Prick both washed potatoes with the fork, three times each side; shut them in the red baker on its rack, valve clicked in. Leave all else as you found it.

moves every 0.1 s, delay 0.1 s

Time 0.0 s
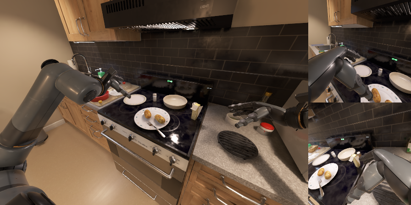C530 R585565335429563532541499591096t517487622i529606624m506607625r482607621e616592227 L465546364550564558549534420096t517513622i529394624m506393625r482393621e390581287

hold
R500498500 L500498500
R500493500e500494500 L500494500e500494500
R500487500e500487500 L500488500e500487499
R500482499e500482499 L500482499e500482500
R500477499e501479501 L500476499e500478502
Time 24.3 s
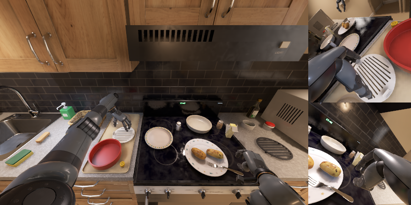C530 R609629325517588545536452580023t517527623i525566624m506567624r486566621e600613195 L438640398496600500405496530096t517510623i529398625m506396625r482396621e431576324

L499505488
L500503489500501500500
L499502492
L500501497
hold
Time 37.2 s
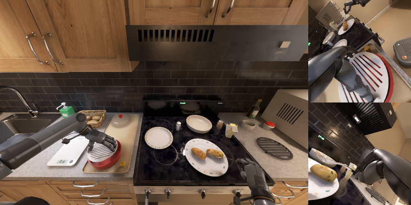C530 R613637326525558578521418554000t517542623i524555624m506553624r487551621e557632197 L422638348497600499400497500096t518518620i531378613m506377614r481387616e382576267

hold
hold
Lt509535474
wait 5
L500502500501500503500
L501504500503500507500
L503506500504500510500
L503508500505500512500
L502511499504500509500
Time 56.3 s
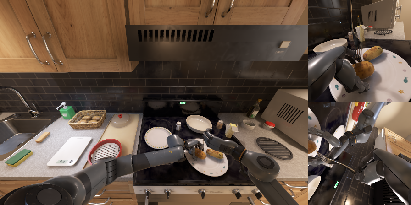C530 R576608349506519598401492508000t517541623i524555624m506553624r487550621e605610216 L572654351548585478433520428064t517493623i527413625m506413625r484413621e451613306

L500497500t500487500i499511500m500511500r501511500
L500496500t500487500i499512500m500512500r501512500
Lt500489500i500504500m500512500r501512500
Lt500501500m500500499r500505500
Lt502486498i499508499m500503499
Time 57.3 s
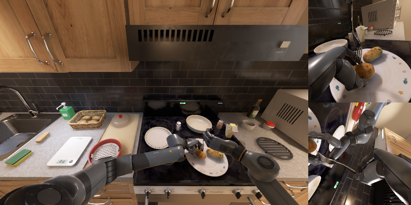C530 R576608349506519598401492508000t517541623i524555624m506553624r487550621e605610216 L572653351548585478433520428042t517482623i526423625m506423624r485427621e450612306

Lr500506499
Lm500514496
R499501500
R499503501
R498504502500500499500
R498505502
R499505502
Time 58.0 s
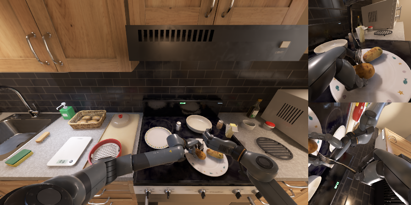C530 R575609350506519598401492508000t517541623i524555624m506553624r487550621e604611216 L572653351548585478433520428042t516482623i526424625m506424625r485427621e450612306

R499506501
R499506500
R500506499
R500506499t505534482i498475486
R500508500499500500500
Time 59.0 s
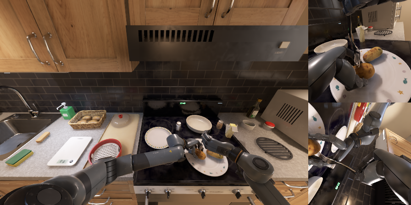C530 R575613351506518598401492508000t516541623i524555624m506552624r487550621e602613217 L572653351549585478433520428042t516482623i526424625m506424625r485427621e451612306

R501511500
hold
R500511500
R500511500
hold
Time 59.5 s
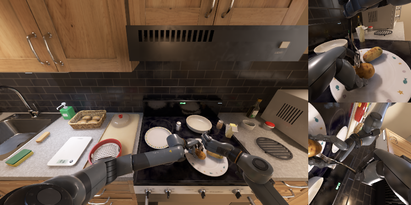C530 R575614351506518598401492508000t516541623i524555624m506553624r487550621e602613217 L572653351549585478433520428042t516482623i526424625m506424625r485427621e451612307

R500511500 Lt506460485r500507498
R500512500
hold
hold
R500511501
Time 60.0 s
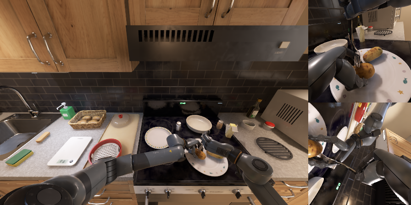C530 R575615351506518598401492508000t515541623i524555625m506553624r487550621e601614217 L572653351549585478433520428042t517482623i526424625m506424625r485427621e451612307

hold
R500512500
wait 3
R500501501499500500500
R500499501498500499500
R500492501
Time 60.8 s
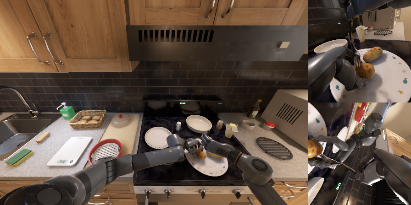C530 R575615351506518598401492508000t515542623i524556625m506553624r487550621e602614217 L572653351549585478433520428042t517482623i526424625m506424625r485427621e451612307

R501484499
R504485495501500501500
R507491493502500502500 Lr500505499
R506497495502500502500
R503501497
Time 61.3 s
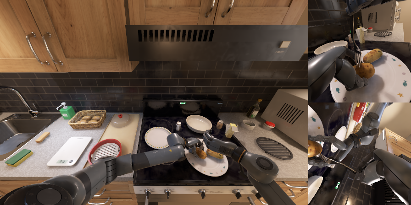C530 R576611349506520598401492508000t517542623i524556625m506553624r487550621e604611215 L572651351549584479433521429042t518482623i526424625m506424624r485428621e450612306

R501510499 L500501501500500500500t503460485r500504499
R501513500
R500511499
R499508499
R499508499
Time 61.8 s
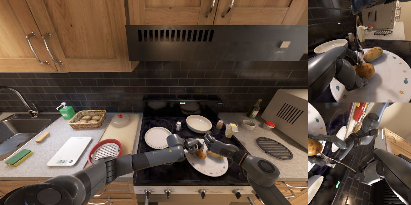C530 R578613349506518598401491508000t516542623i524556625m506553624r487550621e602613214 L571653351548585479433520428042t517482623i526424625m506424625r485427621e450612306

R500509500499500500500
hold
R499509500
R499510500
hold
R500511500t506537478i498478489
hold
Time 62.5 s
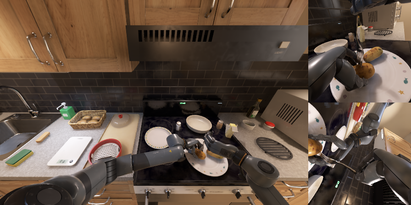C530 R578613349506517598401490508000t515542623i524556625m506553624r487550621e601614215 L572653351549585479433520428042t517482623i526424625m506424625r485427621e451612307

R499512500t508537478
R499513500
R499513501
R499513501
R499513500
R500513500
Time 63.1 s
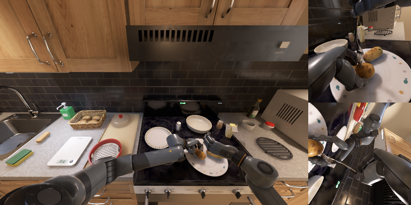C530 R578614349506517598401490508000t515542623i524556625m506553624r487550621e600615215 L572653351549585479433520428042t517482623i526424625m506424625r485427621e451612307

hold
hold
hold
R499506501
R499501500
R500492500
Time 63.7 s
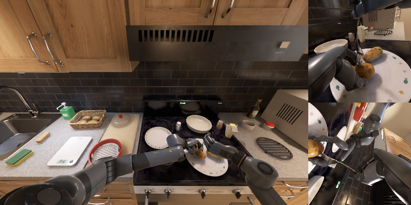C530 R578615349506517598401490508000t516542623i524556625m506553624r487550621e600615215 L572653351549585478433520428042t517482623i526424625m506424625r485427621e451612307

R501485499
R505486495502500501500
R509493492503500503500
R508499493503500503500
R504505496
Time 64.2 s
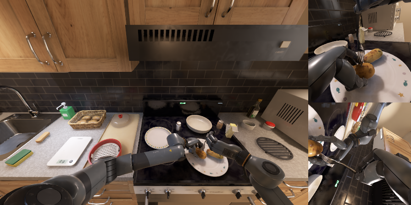C530 R579610347506516599401488508000t517542623i524556625m506553624r487550621e602614212 L572652351549585479433520429042t517482623i526424625m506424625r485427621e450612306

R501511499500500501500
R500513500t505537478r500495497
R499510500
R499508500
R500509500
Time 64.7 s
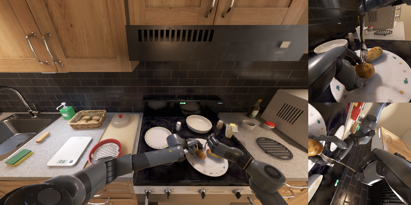C530 R581613346505514599401486507000t516542623i524556625m506553624r487550621e599616212 L571653351548585479433520428042t517482623i526424625m506424625r485427621e450612306

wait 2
R499509501
R499510501
hold
R500511500
hold
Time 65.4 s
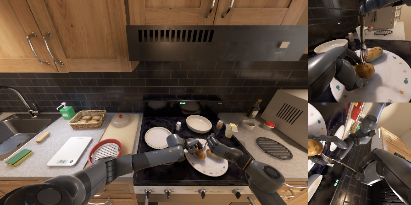C530 R581614346505514599401486507000t515542623i524556625m506553624r487550620e598617212 L571653351548585479433520428042t517482623i526424625m506424625r485427621e451612307

R500512501
hold
R499511501
R499512501
R499513501
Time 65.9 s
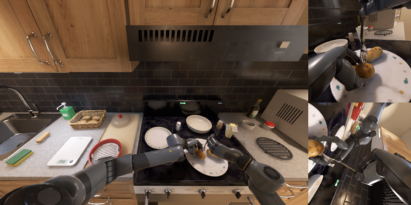C530 R581615346505514599401486507000t515542623i524556625m506553624r487550620e598617212 L571653351548585478433520428042t517482623i526424625m506424625r485427621e451612307

hold
hold
R499511501
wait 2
R500506501
R500500501
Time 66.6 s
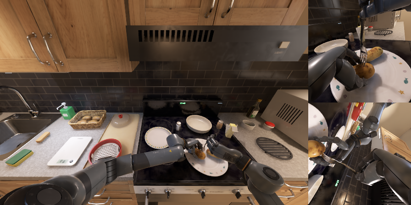C530 R581616346505514599401486507000t515542623i524556625m506553624r487550620e597617212 L571653351548585479433520428042t517482623i526424625m506424625r485427621e451612307

R500490500
R501482499
R504481496
R508483492
R517480485500500501500 L496506500
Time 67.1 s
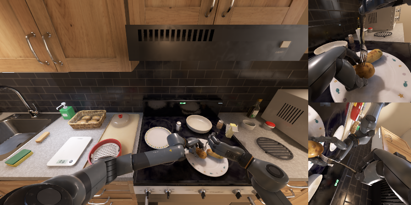C530 R581611345505516599401486508000t516542623i524556625m506553624r487550620e601614211 L572651351549584479433521429042t517482623i526423625m506424625r485427621e450612306

R524482481497500504500 L498495502
R529480489493501511500 L493484506
R530482500489501519500 L489473508501500499500
R528487508485501525500 L484465506504502495500
R526493512483502528500 L481461499508505491500
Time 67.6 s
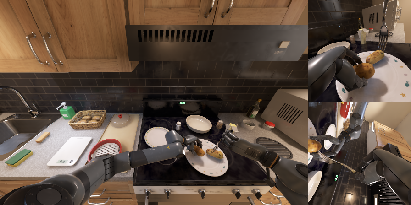C530 R594600340503526597405471511000t516542623i524556625m506553624r487550620e608607207 L569646353549585479433521428042t517482623i526424625m506424625r485427621e447610309

R524498512482502528500e507490517 L480459487513509484500
R522502509483502528500e505492516 L481459476518511479500
R519506506483502529500e505492513 L480460472520512476500
R517509505482502529500e504493511 L481460471520513475500
R513513504482502528500 L481461472520513475500
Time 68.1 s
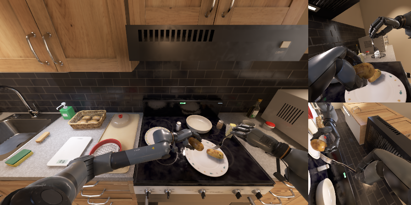C530 R606600344486551585429435527000t516542623i524556625m506553624r487550620e613600215 L560626347568572489435554446042t517482623i526424625m506424625r485427621e427608304

R509516502483502528500 L482462474520513476500
R504518498483502529500 L482462474520513475500
R499519494482502529500 L482463473520513475500
R489517489482502528500 L484468476517512479500
R479513484483502526500 L487474481514510483500
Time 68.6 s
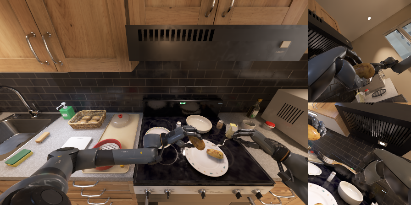C530 R609609344453560565477421557000t516542623i524556625m506553624r487550620e613600218 L550601331594533492466594492042t517482623i526424625m506424625r485427621e415596306

R472507482487501521500 L493484488509506489500
R471501483492501515500 L497494495503503495500
R478498488496500508500 L499498499
R488497494
R496498499500500500500 Lt504460486r500504500
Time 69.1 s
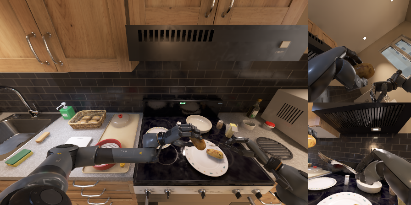C530 R597613336434553554504431572000t516542623i524556625m506553624r487550620e613601208 L546593326597518486483598508042t517482623i526424625m506424625r485427621e415594308

R499500500
hold
hold
Lr500505499
hold
hold
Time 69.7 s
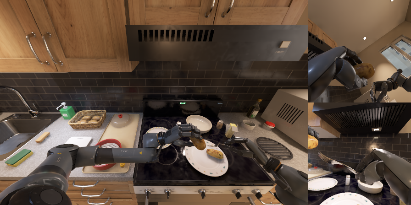C530 R595612335434553554504431573000t516542623i524556625m506553624r487550620e613601207 L546593326597518486483598508042t516482623i526424625m506424625r485427621e415594308

R499500500
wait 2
Rt505537479i498478489m500489494
hold
R498498501
R495496504500499500500
R492493509501498500500
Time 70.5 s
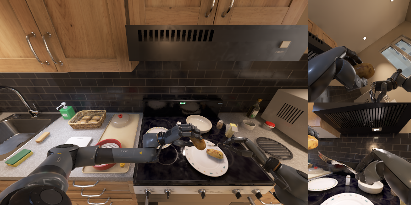C530 R594612335434553554504431573000t515542623i524556625m506553624r487550620e613601207 L546593326597518486483598508042t516482623i526424625m506424625r485427621e415594308

R490490517501497500500
R489489518501497500500
R491492512501498500500
R493494505
R494496499
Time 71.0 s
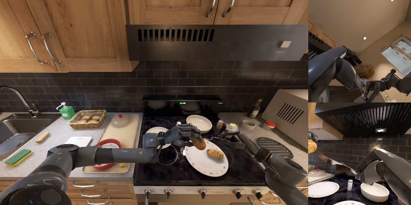C530 R589607342431552551501430572000t515542623i524556625m506553624r487550620e613600214 L546593326597518486483598508042t516482623i526424625m506424625r485427621e415594307

R494497496
R494497496
R494497497
R494498498
R494498497
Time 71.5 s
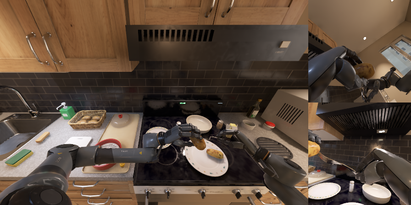C530 R585606341432552551501430571000t515542623i524556625m506553624r487550620e613600213 L546593326597518486483598508042t516482623i526424625m506424625r485427621e415594308

R494498496
R494497496
R494497497
R493497497
R493497498
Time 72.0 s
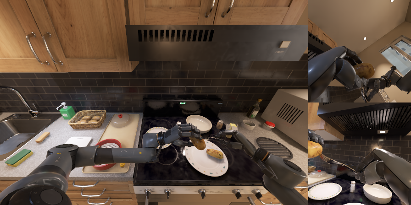C530 R583605340432552552501430572000t515542623i524556625m506553624r487550620e613600212 L546592326597518485483598508042t517482623i526424625m506424625r485427621e415594308

R493497498
R493497497
R492497497
R492497497
R492496497
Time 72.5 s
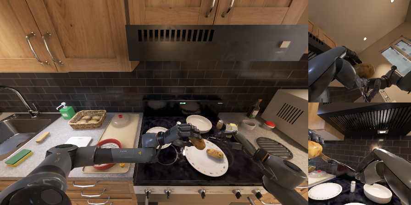C530 R582605339433552552502430572000t515542623i524556625m506553624r487550620e613600211 L545592325597517485484598508041t517482623i526424625m506424624r485428621e414594307

R491496498
hold
R493497498
R494498497t505537479r500498499
R493498497
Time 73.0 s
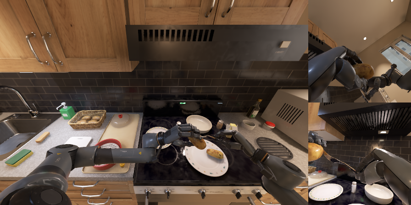C530 R581604339432552552502430572000t515542623i524557625m506552624r487548619e613600210 L545592326597518486483598508041t516482623i526424625m506424624r485430621e414594307

R493497497
R493497497
R494497498 Lt507461486r500505499
R493497498
R493497497 Lr500503500
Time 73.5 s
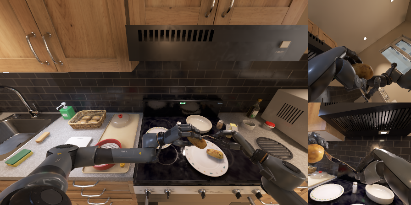C530 R579603338432552552502431572000t515542623i524558625m506552624r487548619e613600209 L546592326597518486483598508041t515481623i526424625m506424624r486433620e414594307

R493498497 Lt506460486i498525493r500499500
R494498497 Lr500497501
R494498497
R495498497i498475488m500490495r500500501 Lr500504499
R495498497
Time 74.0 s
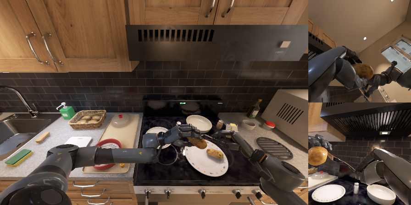C530 R576602337432552552502430572000t516542623i525558625m506552624r487547619e613600208 L546593326597518486483598508041t516481623i526424625m506425624r485430621e415595307

R496499498t503536478m500491495r500498499
Lt506460486m500512497r500502500
L501500501
hold
Lr500500499
hold
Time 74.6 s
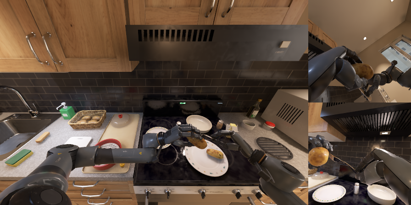C530 R576602337432552552502431572000t516542623i525559625m506552623r487546619e613600208 L546593326597518486483598508041t517482623i526424625m506425624r486432621e415595307

hold
Lr500505499
hold
hold
R501500500t503536479i498474487r500500501 Lr500503500
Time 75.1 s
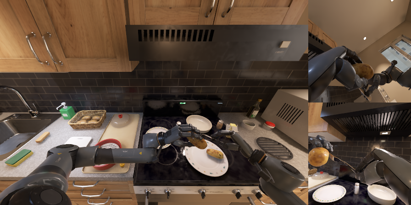C530 R576602337432552552502431572000t516542623i525559625m506552623r487546619e613600208 L546593326597518486483598508041t517482623i526424625m506425624r486432620e415595307

R504502502
R511505505 Lr500501500
R518507508 Lr500499500
R522508510
R522508510
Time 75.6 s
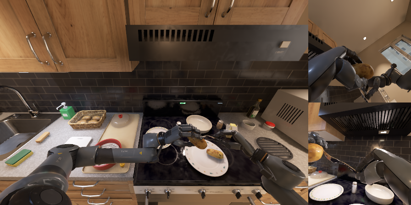C530 R581604339432552552501430572000t515542623i524557625m506553624r487549621e613600210 L546593326597518486483598508041t517481623i526424625m506425624r486432621e415595308

R520507509 Lt505460486r500501500
R518506507t504535480i498477489r501493496
R513504501
R509503493i498478489r501491495
R508503485
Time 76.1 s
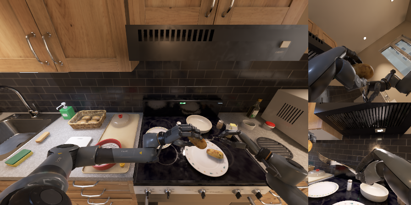C530 R591608342431552551501430571000t514543623i524556625m506554624r487551622e613600215 L546593326597518486483598508041t516481623i526424625m506424625r486432621e415594307

R508503482
R507502485
R504501491
hold
hold
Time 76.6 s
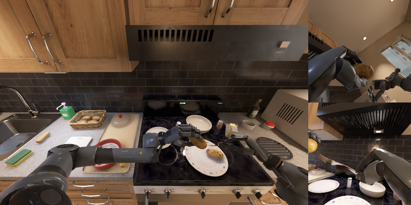C530 R594609336432552552501430571000t514543623i524556625m506554624r487551621e614600209 L546593326597518486483598508041t516481623i526424625m506424625r486432621e415594308

hold
Rr501490495
hold
R499499502501499500500
R497498507501497500500 Lt507460486r500500499
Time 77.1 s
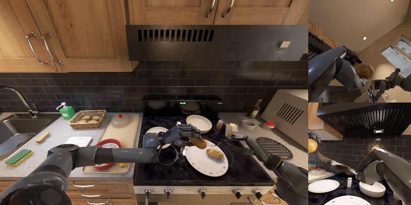C530 R594609336432552551501430571000t514543623i524556625m506554624r487551621e614600209 L546593326597518486483598508041t516481623i526424625m506424625r486432621e415594308

R491497515502493500500
R487495523504489500500
R484494527505487500500 Lr500504499
R482493528504487500500
R483493525504488500500
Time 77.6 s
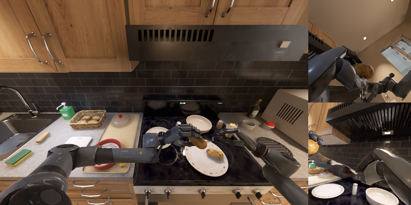C530 R589607344424549543490426566000t514543623i524556625m506554624r487551621e613599224 L546593326597518486483598508041t516481623i526424625m506424625r486432620e415594308

R486494521504490500500 Lr500501500
R490496513502494500500
R495498505
R499499500500500500500m500490495r501489494 Lr500500501
hold
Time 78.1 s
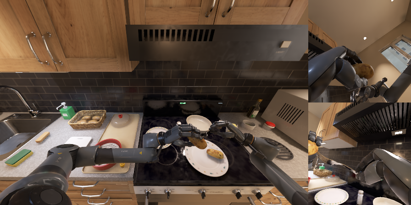C530 R582605354418547533481423560000t514543623i524556625m506554624r487551621e608597240 L546593326597518486483598508041t517482623i526424625m506425625r486433620e415594307

hold
Lr500497500
hold
R500500497
R500500493500502500500 Lr500504499
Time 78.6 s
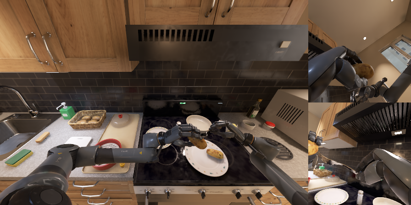C530 R582605353418547534481423560000t515543623i524556625m506554624r487551621e608597240 L546593326597518486483598508041t517481623i526424625m506424625r485430621e415594307

R500499491499503500500 Lr500506498
R499499491499502500500
R498499493 Lr500500501
R496498495
R495498496
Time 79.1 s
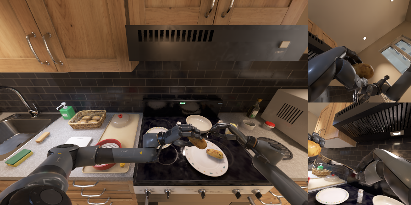C530 R581604350419547536483423562000t515543623i524556625m506554624r487551621e610598235 L546593326597518486483598508041t517481623i526424625m506425625r486433621e415594308

R494498496 Lr500498500
R495498495
R495498495
R494498495 Lr500502499
R494498496
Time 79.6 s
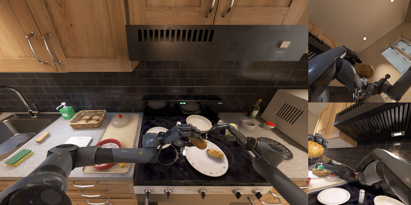C530 R579604348420547536483423562000t514542623i524556625m506554624r487551621e611598232 L546592325597518485483598508041t518481623i526423625m506424625r485431621e415594308

R494498496 Lt504461486i498526493r500504499
hold
R494497496t506535481i498478490r501488493 Li498526493r500501500
R493497496 Lr500498500
R493498496
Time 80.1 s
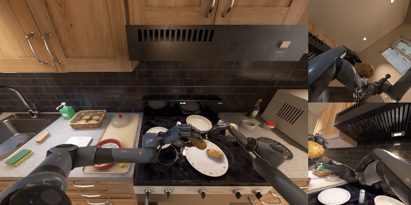C530 R579603347420547537483424562000t514542623i524556625m506554624r487550621e611598230 L545592325597518485484598508041t519481623i526422625m506424625r486433620e414594307

R492498496
Lt502462486i498527493r500503499
R492498497
R492498496
hold
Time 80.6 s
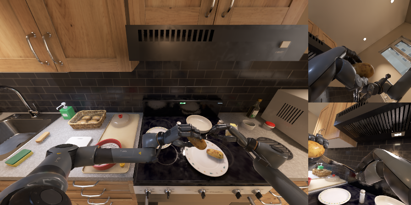C530 R579603346420548537483424562000t513542623i524556625m506553624r487550620e612599229 L545592325597517485484598508041t519480623i526422625m506424625r486433620e414594307

R492497496t509537478i498478489m500489494r500496498
hold
R492497497
R492498497
R492498496
